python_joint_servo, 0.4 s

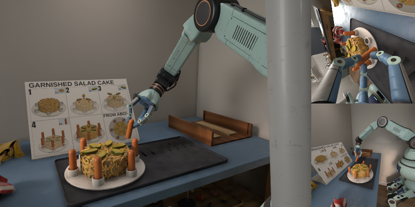R joints 4 46 76 48 77 77, 535 139 125, -19 73 -66, -33 -68 -66, 24, tips 0 -13 147, 24 14 147, -15 11 147. Torso joints 270. Base. Camera -219 473 352, 85 -49 -19, -49 -87 1
arm.servo_j([0.073, 0.800, 1.332, 0.834, 1.338, 1.348])
arm.gripper.move(0.024)
arm.move_thumb(0.000, -0.013, 0.147)
arm.move_index(0.024, 0.014, 0.147)
arm.move_middle(-0.015, 0.011, 0.147)
torso.move(0.270)
base.move(0.000, 0.000, 0.000)

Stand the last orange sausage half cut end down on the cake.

arm.servo_j([0.017, 0.788, 1.399, 0.964, 1.267, 1.836])
arm.gripper.move(0.009)
arm.move_thumb(0.000, -0.008, 0.145)
arm.move_middle(-0.009, 0.004, 0.143)
